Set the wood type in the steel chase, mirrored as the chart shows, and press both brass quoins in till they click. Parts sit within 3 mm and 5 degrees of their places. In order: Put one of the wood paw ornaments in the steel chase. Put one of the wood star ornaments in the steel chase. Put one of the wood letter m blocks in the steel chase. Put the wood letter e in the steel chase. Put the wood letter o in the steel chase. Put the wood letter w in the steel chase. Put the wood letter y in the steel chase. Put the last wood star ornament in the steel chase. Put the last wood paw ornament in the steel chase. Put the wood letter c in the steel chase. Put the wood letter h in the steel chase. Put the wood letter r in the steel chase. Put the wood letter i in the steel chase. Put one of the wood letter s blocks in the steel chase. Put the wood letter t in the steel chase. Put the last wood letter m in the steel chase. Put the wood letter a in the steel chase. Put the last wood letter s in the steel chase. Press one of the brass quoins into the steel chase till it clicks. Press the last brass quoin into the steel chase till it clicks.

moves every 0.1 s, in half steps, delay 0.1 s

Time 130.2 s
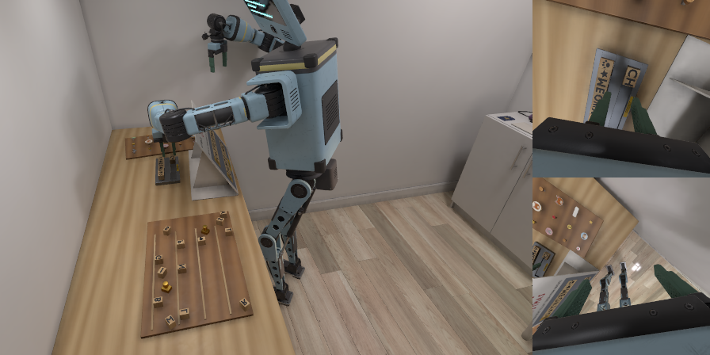C534 R443631681500600500540500592110e506605716 L393701585500600500595500532036e425632514

L526500382500468500500e542480394
L530500379501466498500
L530500379501466498500
L530500379498468499500
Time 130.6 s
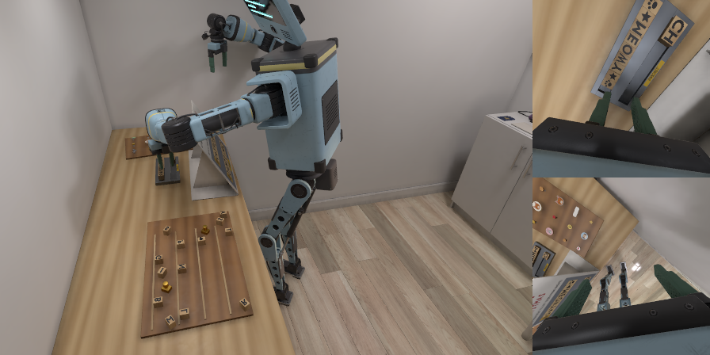C534 R443631681500600500540500592110e506605716 L398701555500600501582499557036e437627486

L529500381498468499500
L529500381498468499500
L530500379500468500500
L531500380500468500500
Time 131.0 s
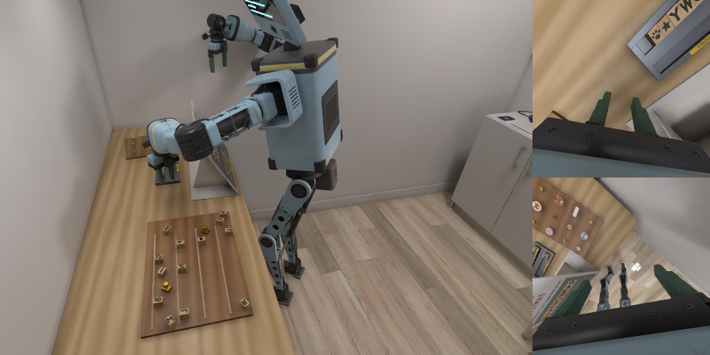C534 R443631681500600500540500592110e506605716 L403701531500600500568500573036e449624472

L539498383500468500500
L550498387500468500500
L562500395499468497500
L568500397499466497500e593468465
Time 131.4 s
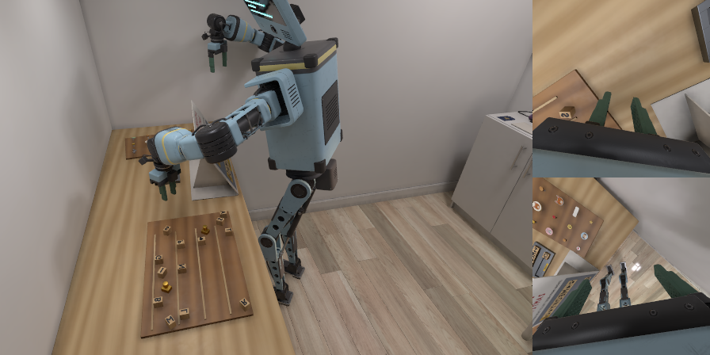C534 R443631681500600500540500592110e506605716 L412701505500600501548500588036e468616459

L571500399500466500500e599470470
L570500401500468500500
L571498399500468500500
L571500399498468499500
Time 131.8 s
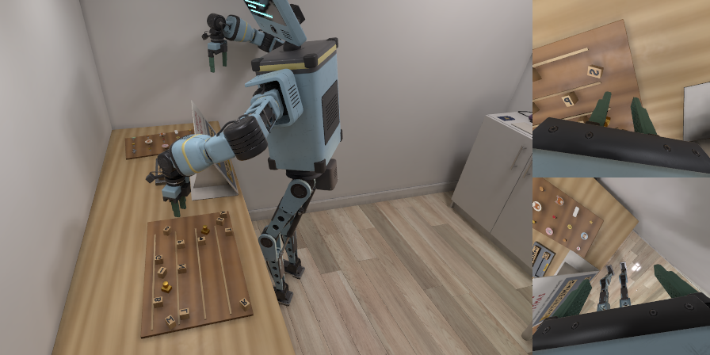C534 R443631681500600500540500592110e506605716 L429701479500600501521499598036e494607452

L570500401498468499500e580474499
L571500399500468500500e579482503
L572500397500468500500e571484505
L571498399500468500500e563486508
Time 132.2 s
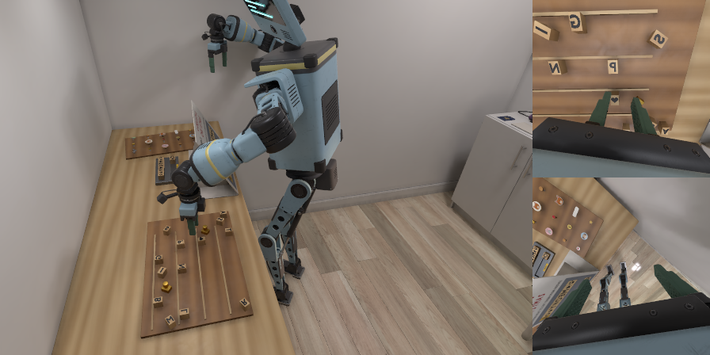C534 R443631681500600500540500592110e506605716 L445701457500600501496499600036e511602453

L573500400500466500500e556492509
L571500399498466499500e549500508
L571500399498468499500e541506507
L572500397500468500500e535510506
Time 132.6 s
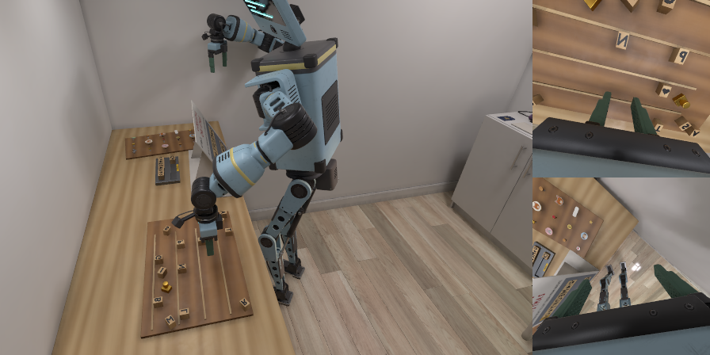C534 R443631681500600500540500592110e506605716 L460701434500600500471500596036e522602454

L572502397500468500500e527518504
L571504399498466499500e517526502
L569510404498468499500e510532498
L562518412500472500500e498540495
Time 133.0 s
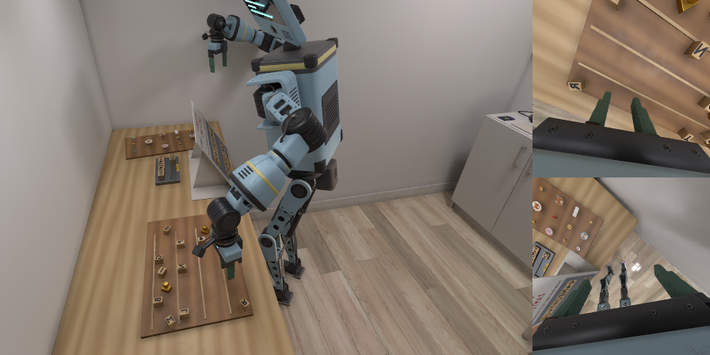C534 R443631681500600500540500592110e506605716 L476702411500600500447500585036e526608455

L549520430500478500500e492538494
L529516458498486499500e491526496
L512510484
L504504495
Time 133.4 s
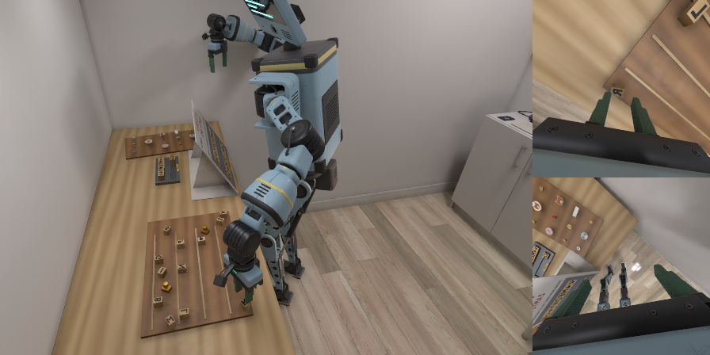C534 R443631681500600500540500592110e506605716 L485705399500600501436499577036e525613454

hold
hold
L499512497500498500500
L502522496
